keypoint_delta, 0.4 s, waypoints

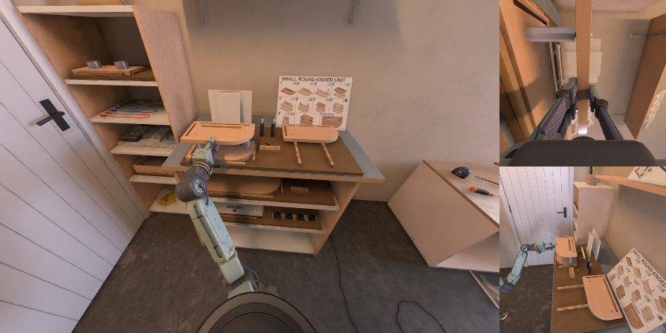R -153 365 587, 9 -4 99, 0 -100 -4, 18. Base. Head 5 40. Camera 488, 0 64 77, 100 0 0

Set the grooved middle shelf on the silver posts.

R500504500500479500500513500 B501500500
